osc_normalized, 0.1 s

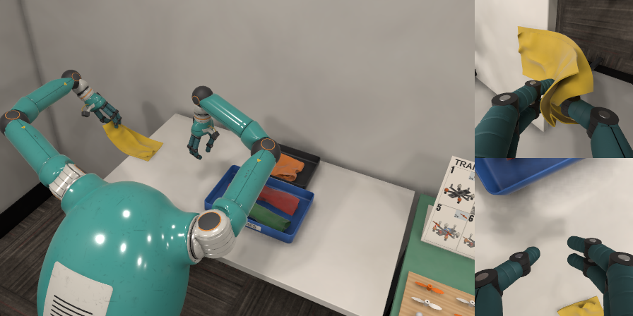R 518 23 115, -1 0 -100, -93 36 0, 32, tips 0 -25 145, 12 24 147, -12 24 147. L 535 426 93, 21 -57 -79, -1 81 -59, 0, tips 0 6 146, 12 -5 147, -12 -7 147. Base. Camera -632 -590 1163, 71 29 -64, 42 -91 5

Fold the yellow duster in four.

[0.000, 0.000, 0.000, 0.000, 0.000, 0.000, 0.50, 0.000, 0.000, 0.000, 0.000, 0.000, 0.000, 0.000, 0.000, 0.000, 0.000, -0.008, 0.002, 0.015, 0.004, 0.000, 1.00, 0.000, 0.000, 0.000, 0.000, 0.000, 0.000, 0.000, 0.000, 0.000, 0.000, 0.000, 0.000]
